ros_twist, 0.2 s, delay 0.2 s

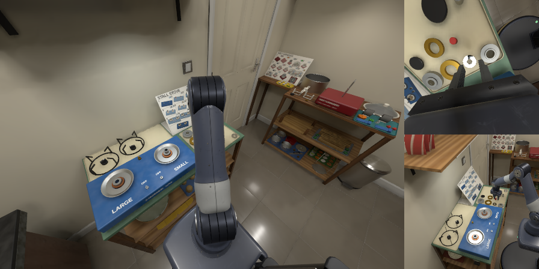R 446 -279 95, -3 -14 -99, -97 24 0, 34. Base. Camera 3 100 729, 54 -46 -71, -64 -76 0

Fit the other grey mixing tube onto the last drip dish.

twist: {linear: {x: -0.078, y: -0.251, z: -0.050}, angular: {x: -1.03, y: 0.34, z: -0.25}}
gripper: {position: 0.034}
cmd_vel: {linear: {x: 0.000, y: 0.000}, angular: {z: 0.00}}
